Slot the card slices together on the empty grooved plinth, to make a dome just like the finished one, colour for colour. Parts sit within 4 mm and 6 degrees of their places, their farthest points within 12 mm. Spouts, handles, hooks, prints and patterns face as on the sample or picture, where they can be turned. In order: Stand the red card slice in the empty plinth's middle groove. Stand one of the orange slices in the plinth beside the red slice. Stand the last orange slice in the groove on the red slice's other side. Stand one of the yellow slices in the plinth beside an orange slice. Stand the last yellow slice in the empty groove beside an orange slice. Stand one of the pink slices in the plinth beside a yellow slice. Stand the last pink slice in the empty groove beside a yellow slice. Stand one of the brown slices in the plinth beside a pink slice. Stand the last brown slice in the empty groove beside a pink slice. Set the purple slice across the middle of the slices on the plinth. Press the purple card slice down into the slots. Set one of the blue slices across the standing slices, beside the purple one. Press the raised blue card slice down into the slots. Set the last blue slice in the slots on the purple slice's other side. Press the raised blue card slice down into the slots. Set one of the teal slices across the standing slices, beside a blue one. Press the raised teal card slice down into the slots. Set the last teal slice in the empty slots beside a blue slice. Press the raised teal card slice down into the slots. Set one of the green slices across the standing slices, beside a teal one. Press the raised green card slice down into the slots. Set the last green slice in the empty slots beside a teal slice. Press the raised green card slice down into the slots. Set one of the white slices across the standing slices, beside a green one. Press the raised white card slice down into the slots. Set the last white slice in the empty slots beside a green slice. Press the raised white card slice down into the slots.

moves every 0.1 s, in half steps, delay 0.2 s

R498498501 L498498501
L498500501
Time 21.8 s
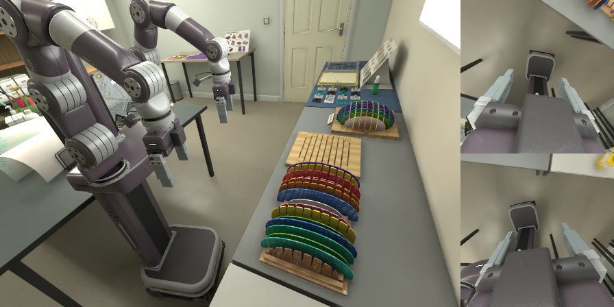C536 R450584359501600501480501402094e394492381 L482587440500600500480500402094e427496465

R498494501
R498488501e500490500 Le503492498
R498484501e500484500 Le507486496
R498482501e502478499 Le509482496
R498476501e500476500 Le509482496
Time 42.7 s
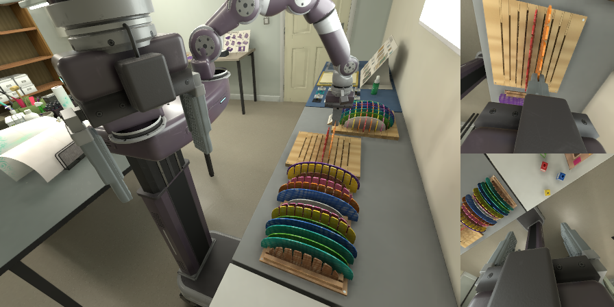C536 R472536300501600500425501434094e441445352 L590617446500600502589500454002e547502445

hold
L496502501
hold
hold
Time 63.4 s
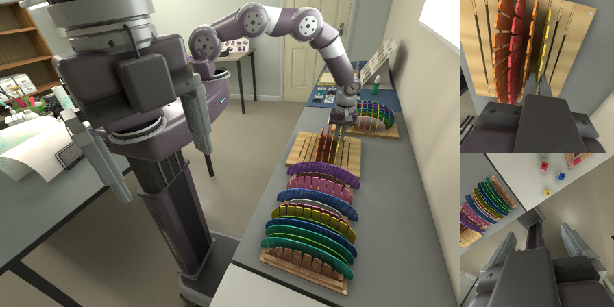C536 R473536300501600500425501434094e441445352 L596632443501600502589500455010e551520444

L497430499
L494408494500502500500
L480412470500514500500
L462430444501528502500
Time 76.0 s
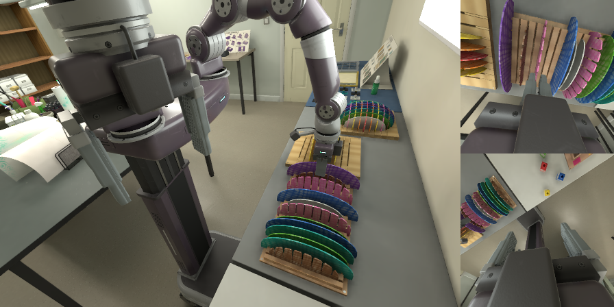C536 R472536300501600501425501434094e441444351 L555623384500600501455501411010e531503402

L498520501
hold
L499498503500500500500
hold
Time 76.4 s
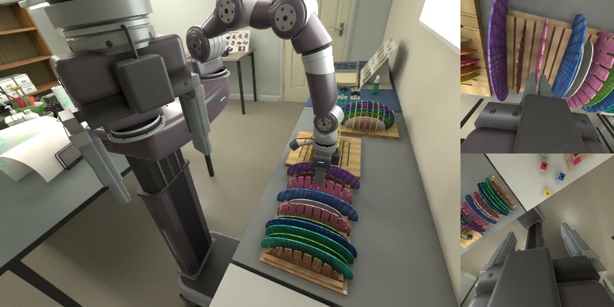C536 R472536300501600501425501434094e441444351 L555631384500600500455500411010e532510401

hold
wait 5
L499498503500500500490
hold
hold
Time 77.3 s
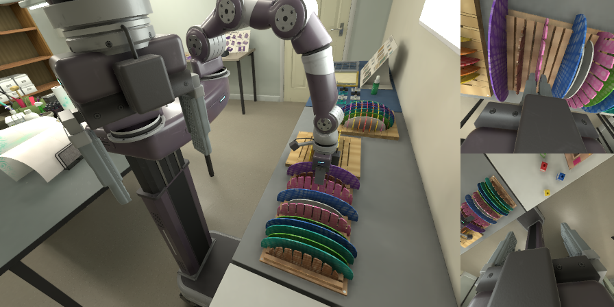C536 R472536300501600501425501434094e441444351 L555631384500600500455500411010e532510401

hold
L497490502
L497472502
L499444503
L502412503500498500500
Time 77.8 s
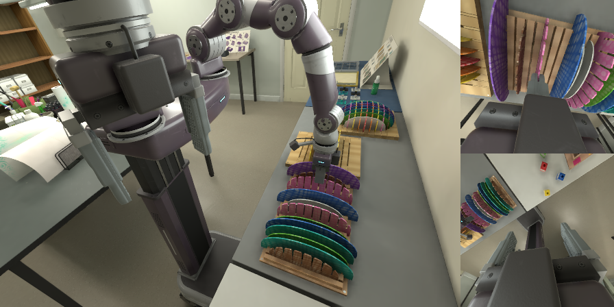C536 R472536300501600501425501434094e441444351 L555631384500600500455500411002e532509401

L511400517500488500500
L525402537500474500500
L541422557501458502500
L556444573501444502500
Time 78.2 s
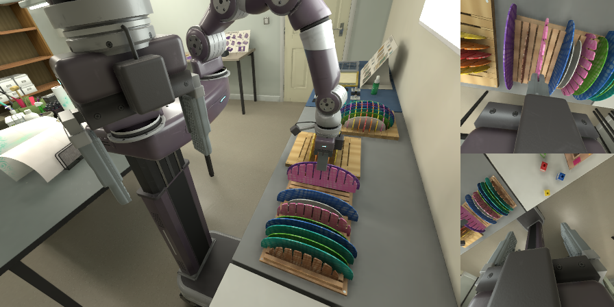C536 R472536300501600501425501434094e441444351 L556615385501600500458500409002e530495405

L565470582502436499500
L569486584502434499500
L567496585502434499500
L567498585501434497500
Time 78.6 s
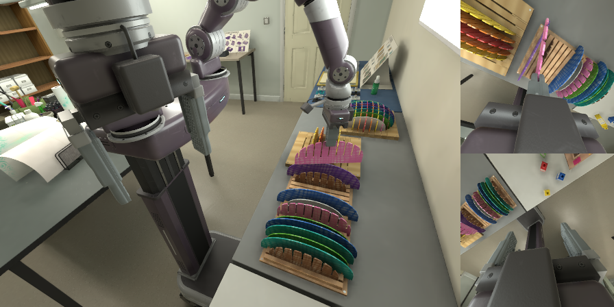C536 R472536300501600501425501434094e441445351 L567603399500600500493500400002e533487416

L564500585502434496500
L567498585502434496500
L567500585502432499500
L567504585502432499500
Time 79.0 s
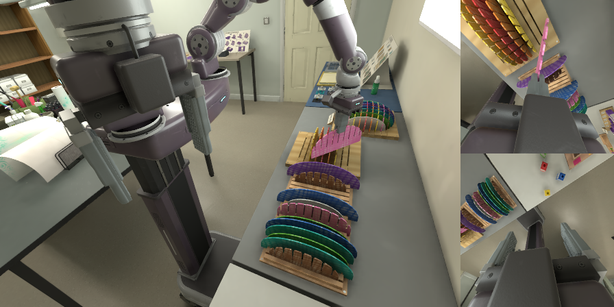C536 R472536300501600501425501434094e441444351 L581602416501600501539500408002e540489427

L563520583501436497500
L559542576501442497500
L545568559501454497500
L524592532501474497500
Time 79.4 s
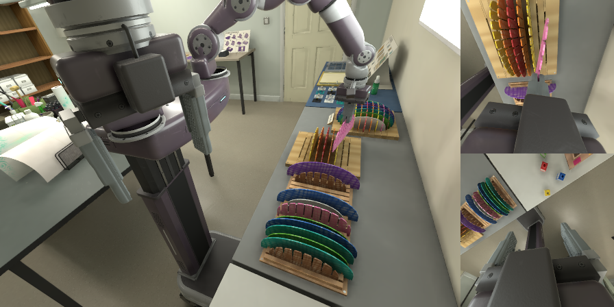C536 R472536300501600501425501434094e441444351 L595604433501600502577501436002e546497438

L509592513
L499572503501498497500
L497540499
L496516501
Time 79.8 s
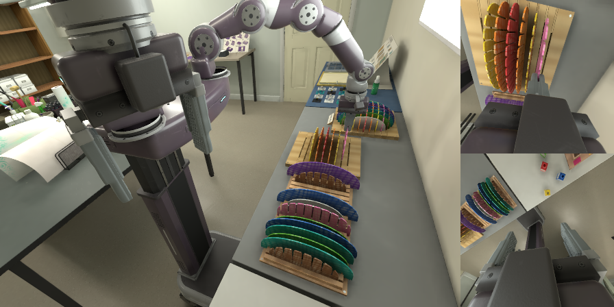C536 R472536300501600500425501434094e441444351 L601621441500600502589501454002e551515442

hold
hold
hold
L499498498
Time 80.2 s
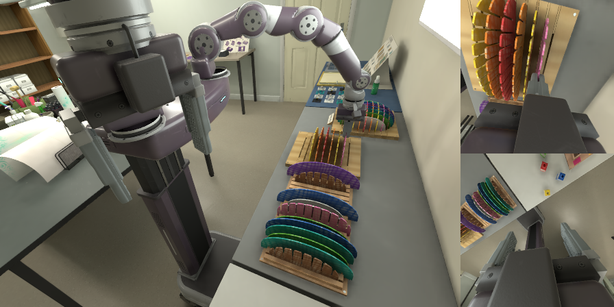C536 R472536300501600500425501434094e441444352 L601626441501600502589500455002e551519442

hold
L498498497
hold
hold
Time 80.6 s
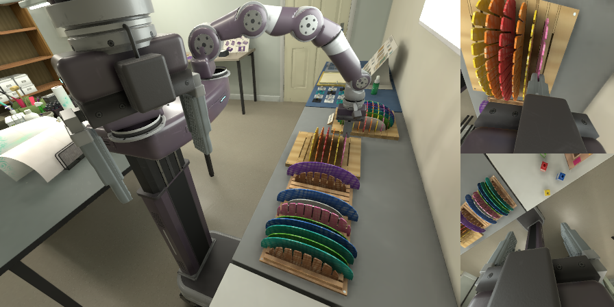C536 R472536300501600500425501434094e441444351 L601626441501600502589500455002e551519442

hold
L498506501
L498512501
L496512501
L496508498
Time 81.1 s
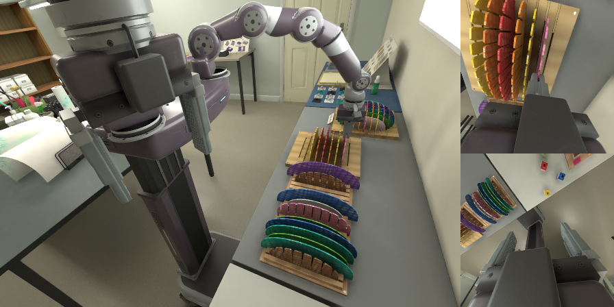C536 R472536300501600500425501434094e441444351 L601627441501600502589500455002e551520442

L496506498
L497508499
L498512501500500500500
L499514503
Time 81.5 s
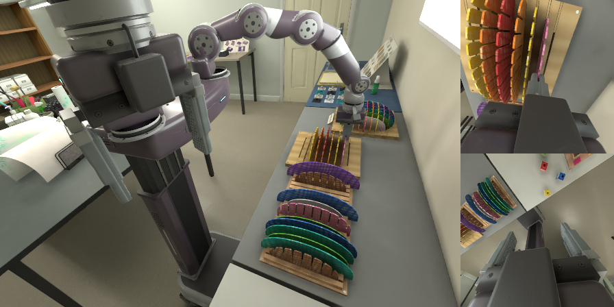C536 R472536300501600500425501434094e441444351 L601629441501600502589500455002e551522442

L499512503
L499510503
hold
hold
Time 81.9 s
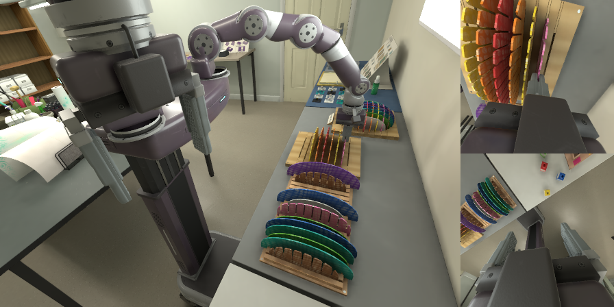C536 R472536300501600500425501434094e441444351 L601631441501600502589500455002e552525442

hold
L497508499502500499510
L497508499502500499508
L498504501
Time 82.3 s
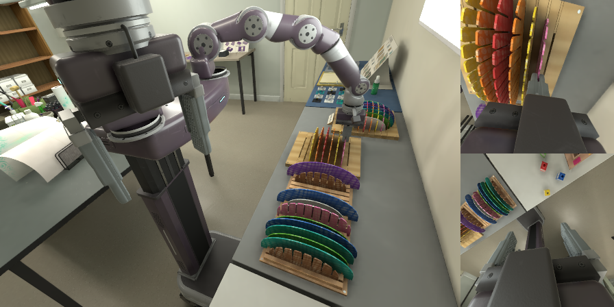C536 R472536300501600500425501434094e441444351 L601631441501600501589500455002e552525442

hold
L496494501
L496478501
L497458499
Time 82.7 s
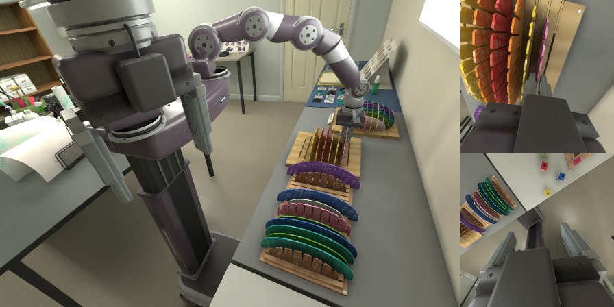C536 R473536300501600500425501434094e441445351 L601632441501600502589500455010e551526442

L494430494500504500500
L486410483500510500500
L468416456500522500500
L450438433501536502500
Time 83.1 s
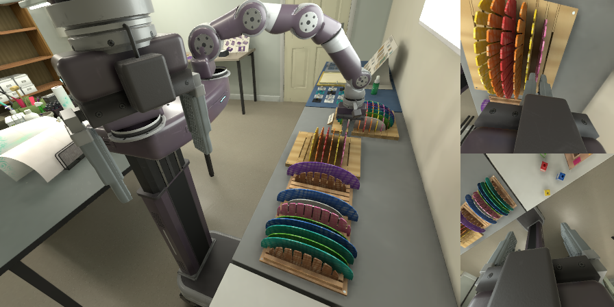C536 R472536300501600500425501434094e441444351 L600622440502600502588499453010e551518442

L437468417499544503500
L431486409499548503500
L431498409499550503500
L433500408499550503500
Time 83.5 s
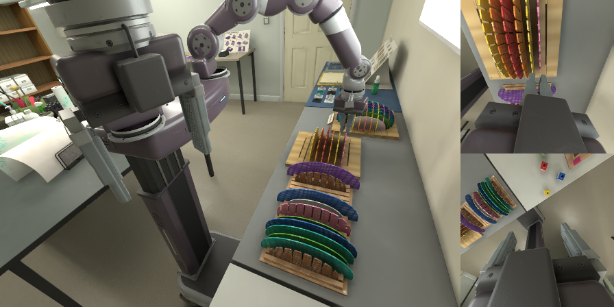C536 R472536300501600500425501434094e441444351 L590611426502600502573500432010e546501434

L433500408499550503500
L431498409499550503500
L431498409499550503500
L430498407498550501500
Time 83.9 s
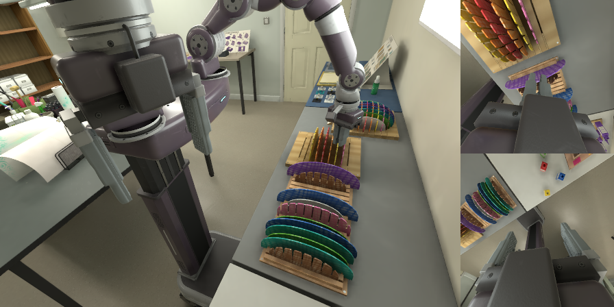C536 R472536300500600500425501434094e441444351 L578611409502600502548501413010e540497421

L430500407498550501500
L432500406498550501500
L433500408499550503500
L431500409499550503500
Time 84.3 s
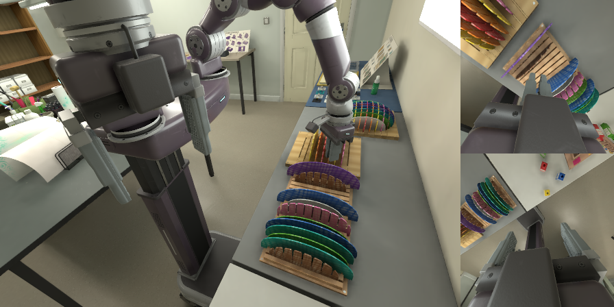C536 R472536300501600500425501434094e441444351 L563611387502600501510501401010e532495408

L430500407498550501500
L433502410497550502500
L440514422498542504500
L451528434499536503500
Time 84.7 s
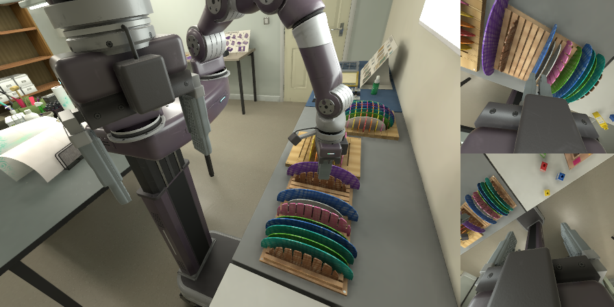C536 R472536300501600500425501434094e441444351 L549611368502600501475501403010e523496396

L470544462498522501500
L488552486497510499500
L496556498
L498554501
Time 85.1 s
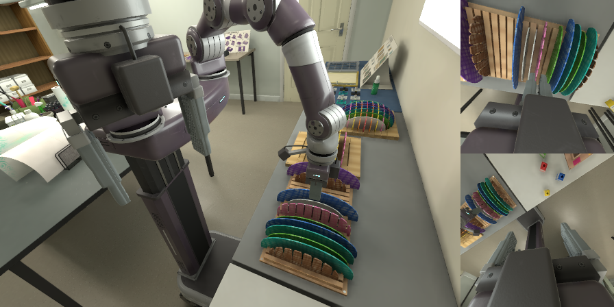C536 R472537300501600501425501434094e441444351 L541618356500600501455501410010e517502388

L499546503
L499538503
L498520501
L497506502500500500500
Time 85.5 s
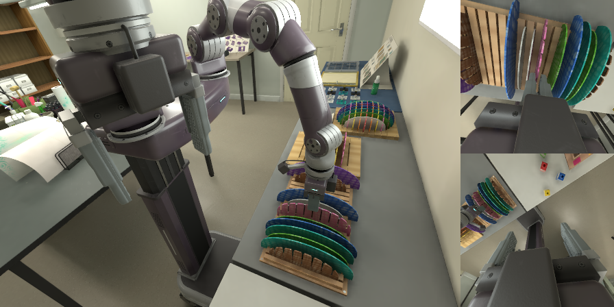C536 R472536300501600501425501434094e441444352 L541628356500600500455500411010e518512386

hold
hold
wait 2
L501498504
L500498507
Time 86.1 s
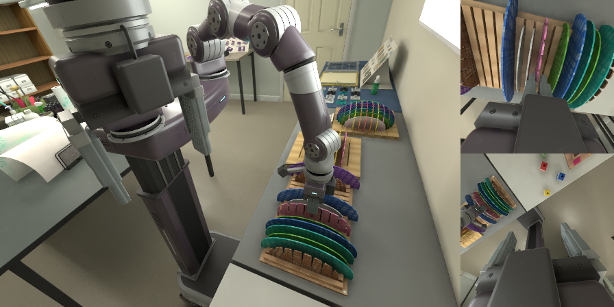C536 R472536300501600501425501434094e441444351 L541631356500600500455500411010e518515386

hold
hold
hold
L499498503500500500490
hold
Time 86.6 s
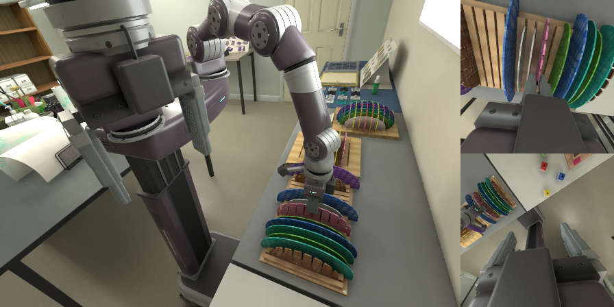C536 R472536300501600501425501434094e441444351 L541631356500600500455500411010e518515386

hold
hold
L499492503
L499476503
L499452503
